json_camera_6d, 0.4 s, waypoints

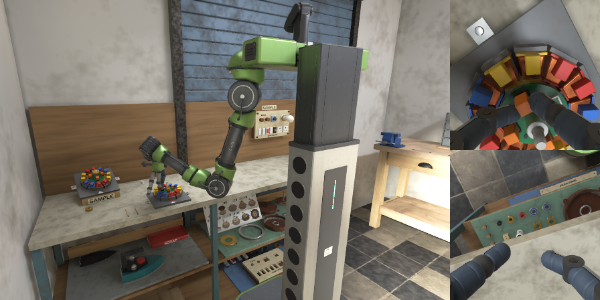R 598 67 1505, 0 97 23, -96 7 -26, 66, tips 0 -21 146, 12 104 128, -12 21 147. L -318 177 1197, -1 95 31, 16 -31 94, 51, tips 0 12 145, 12 -104 128, -12 -10 143. Base. Camera 519, -1 -97 -23
{"right": {"position": [0.598, 0.067, 1.505], "rotation": [0.265, 0.224, -0.938, -0.964, 0.065, -0.257], "gripper": 0.066, "thumb": [0.000, -0.021, 0.146], "index": [0.012, 0.104, 0.128], "middle": [-0.012, 0.021, 0.147]}, "left": {"position": [-0.318, 0.177, 1.197], "rotation": [-0.986, -0.059, 0.154, 0.165, -0.306, 0.938], "gripper": 0.051, "thumb": [0.000, 0.012, 0.145], "index": [0.012, -0.104, 0.128], "middle": [-0.012, -0.010, 0.143]}, "base": [0.000, 0.000, 0.000]}

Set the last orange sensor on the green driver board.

{"right": {"position": [0.598, 0.067, 1.505], "rotation": [0.265, 0.224, -0.938, -0.964, 0.064, -0.257], "gripper": 0.066, "thumb": [0.000, -0.021, 0.146], "index": [0.012, 0.104, 0.128], "middle": [-0.012, 0.021, 0.147]}, "left": {"position": [-0.318, 0.182, 1.198], "rotation": [-0.984, -0.056, 0.167, 0.176, -0.314, 0.933], "gripper": 0.036, "thumb": [0.000, 0.005, 0.142], "index": [0.012, -0.104, 0.129], "middle": [-0.012, -0.002, 0.140]}, "base": [0.000, 0.000, 0.000]}
